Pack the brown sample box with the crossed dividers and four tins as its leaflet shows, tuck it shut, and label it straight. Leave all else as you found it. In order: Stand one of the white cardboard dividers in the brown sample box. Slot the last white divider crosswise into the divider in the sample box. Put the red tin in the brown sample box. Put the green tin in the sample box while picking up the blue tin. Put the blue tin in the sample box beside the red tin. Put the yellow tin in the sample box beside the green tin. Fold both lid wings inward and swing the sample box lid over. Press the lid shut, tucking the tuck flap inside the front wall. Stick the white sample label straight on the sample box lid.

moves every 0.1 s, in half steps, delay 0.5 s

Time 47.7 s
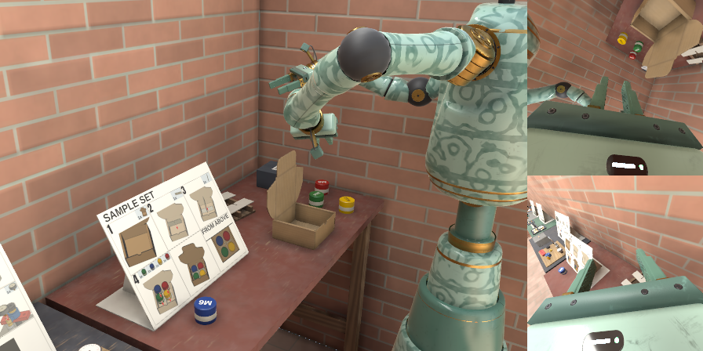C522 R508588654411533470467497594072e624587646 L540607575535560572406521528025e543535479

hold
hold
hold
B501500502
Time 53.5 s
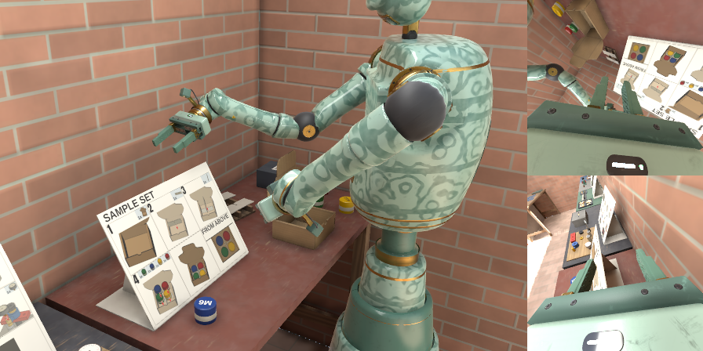C522 R433613580443539428421498561072e533612630 L508630520482551584416536459025e560553441

R543560591509498491500 L510498503506498499500
R546560589509498491500
R548562585509498491500 L502500500500500500500
R552562585509498491500
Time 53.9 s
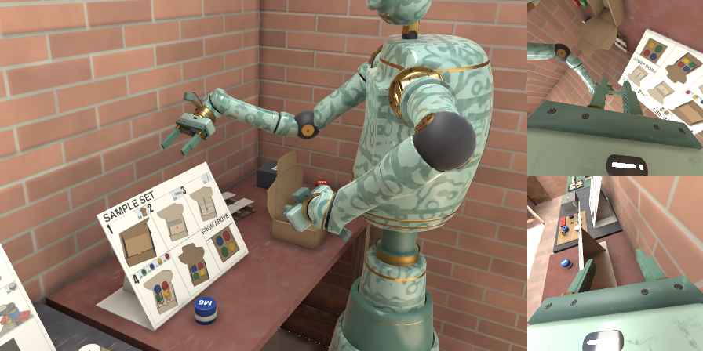C522 R435624602445548432421498561072e535614641 L519631526471533590424549457025e569562437

R554562584511500491500
R554564584511500491500e541518534
R554564582509500491500e537516530
R554566582509500491500
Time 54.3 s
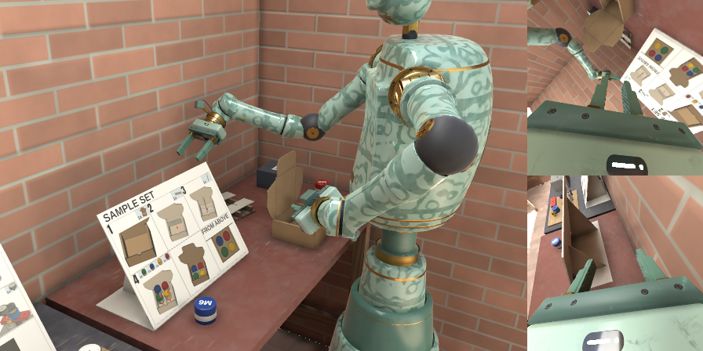C522 R443636622449556435420499561072e542619652 L522631527469528591426553458025e570563437

R554566584509502491500
R552566584509504491500
R548566585509506491500
R542566585511506491500
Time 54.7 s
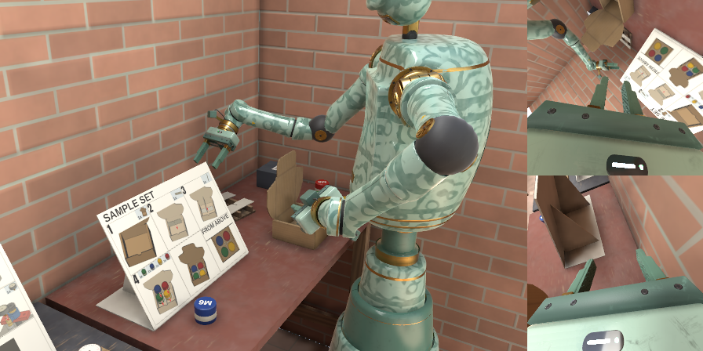C522 R454649640453564439420499560072e551623661 L522631527468528591426553458025e570563437

R538562584511506491500
R531552573509508493500
R521538554507506495500
R511522533506504497500
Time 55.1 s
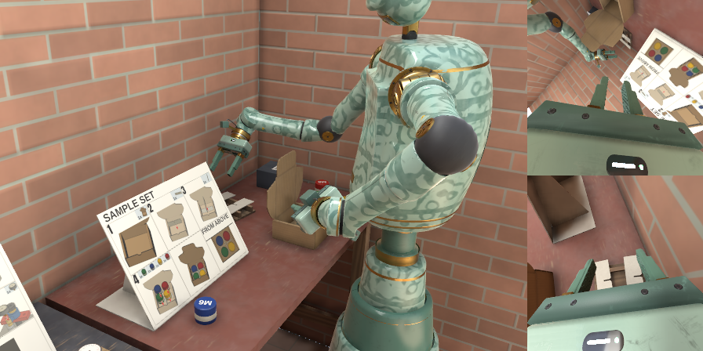C522 R464662655456570443421500561072e558625668 L522631527468528591426553458025e570563437

R505508515
R502502504
R500500500
hold
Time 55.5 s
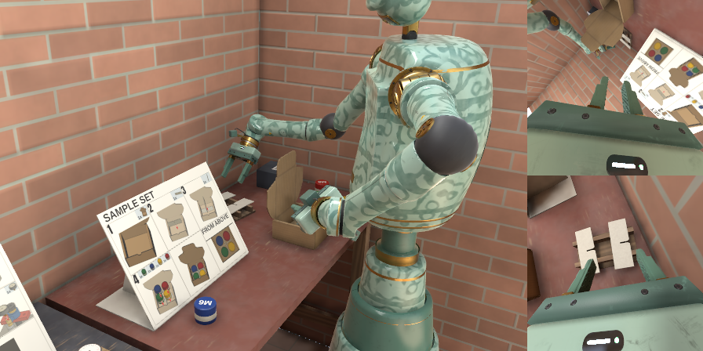C522 R472675673459576450423501564072e561624673 L522631527468528591426553458025e570563437

R500500498500500500496
R498506496
R495514493500500500497
R491526489
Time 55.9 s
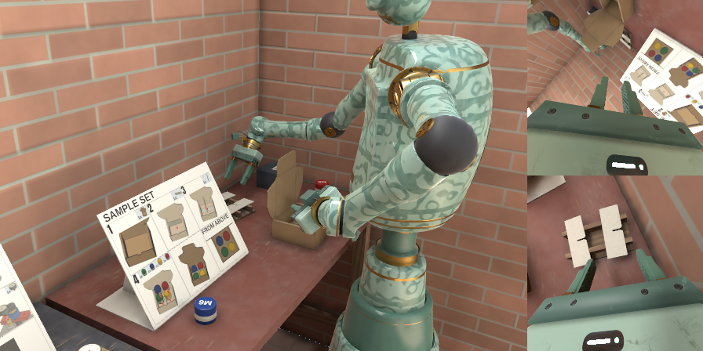C522 R474679679459578453425500566072e561623674 L522631527468528591426553458025e570563437

R487534487500500502497
R483540484
R483542484
R487534487
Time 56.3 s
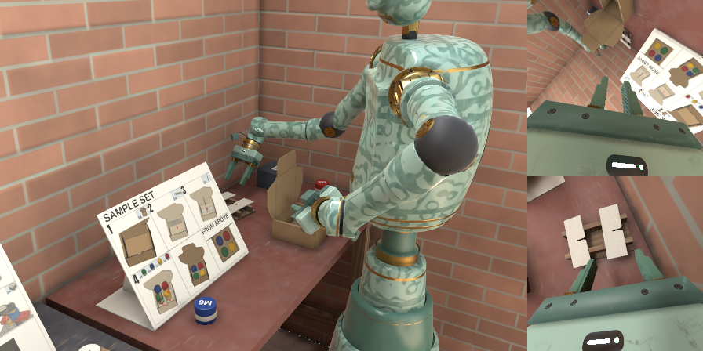C522 R474680678459578453425500566065e561623673 L522631527468528591426553458025e570563437

R491524489
R496512496
hold
hold
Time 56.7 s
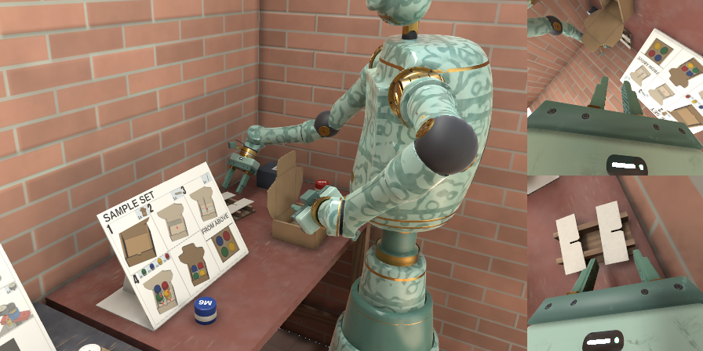C522 R471688676458578453425500566062e556621671 L522631527468528590426553458025e570563437

R500500500500500500496
hold
hold
hold
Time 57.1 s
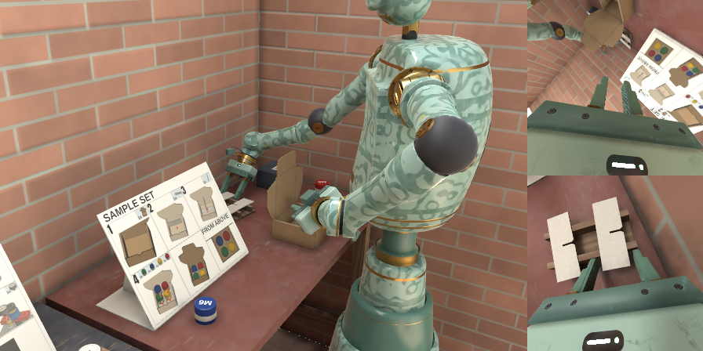C522 R469692674458578453425500566062e550618669 L522631527468528591426553458025e570563437

R500500500500500500484
hold
hold
hold
R500498500500500500495
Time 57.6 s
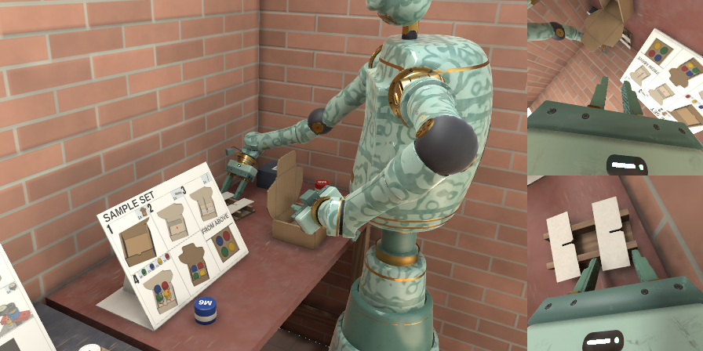C522 R469692674458578453425500566058e550618669 L522631527468528591426553458025e570563437

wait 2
R502492500
R502482500
R503462494502498502500
R503444486502494504500
R509432467503486508500
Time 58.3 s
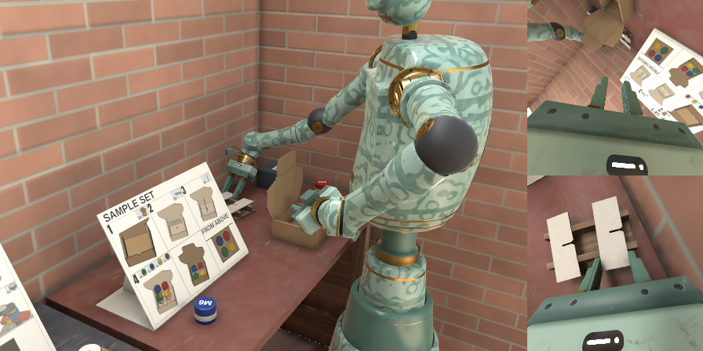C522 R469692674458578453425500566045e550618669 L522631527468528591426553458025e570563437

R513426447505478515500
R517428431508472519500
R518432423508468521500
R518438417508466521500
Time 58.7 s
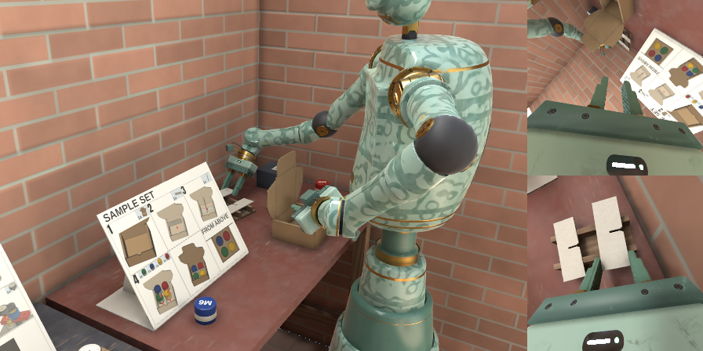C522 R469687673458578454425498566045e554621669 L522631527468528591426553458025e570563437

R520438416508466523500e528518485
R520440416508468523500
R521440414508468523500
R521442412510466521500
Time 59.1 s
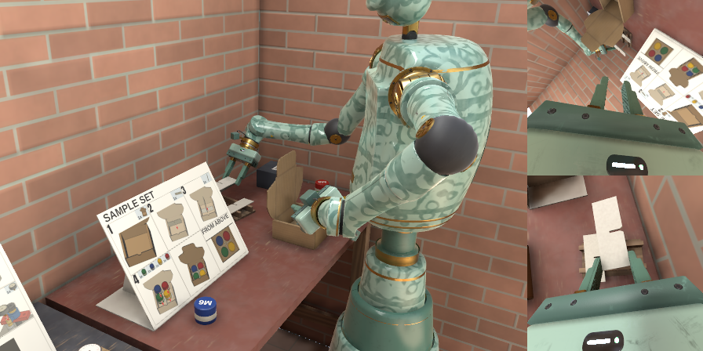C522 R472672662457576451416486553045e565627669 L522631527468528591426553458025e570563437

R523446412510466521500
R523448412508466523500e502508482
R523450410508466523500e498510478
R523452410508466523500e494508479
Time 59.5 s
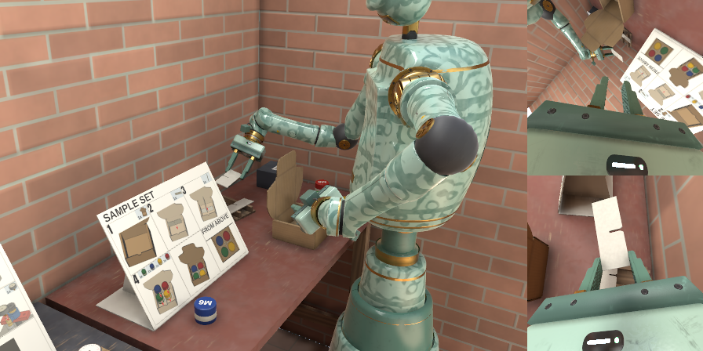C522 R477659644457572446410469531045e571631666 L522631527468528591426553458025e570563437

R525454410508468521500e490506479
R525458408508468521500e488504477
R527462408508468521500e485504472
R529466406506466521500e483504470
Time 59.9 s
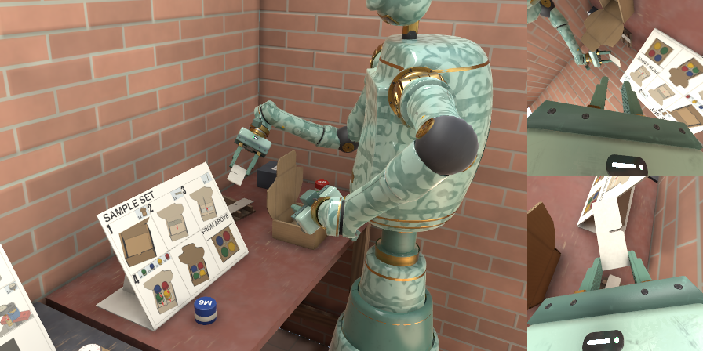C522 R482648626459570441412453507045e573633664 L522631527468528591426553458025e570563437

R529468406506466521500e483504468
R530472404506466521500e482502462
R531476405506466521500e482502460
R534482403506466521500e482502456
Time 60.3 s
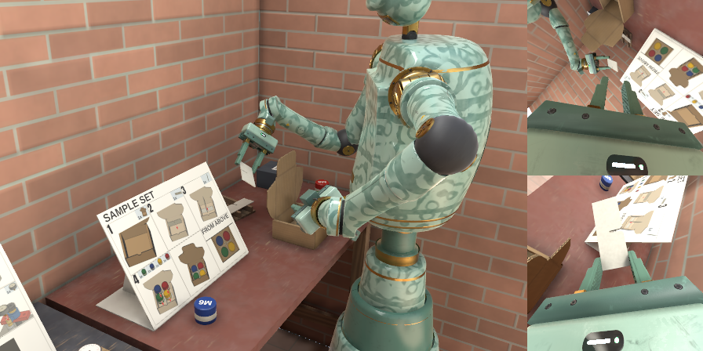C522 R486640609462568437420442486045e571634659 L522631527468528591426553458025e570563437

R534484401506466521500e483502452
R536488397506466521500e483500448
R538492399506468519500e485500446
R537496405504470519500
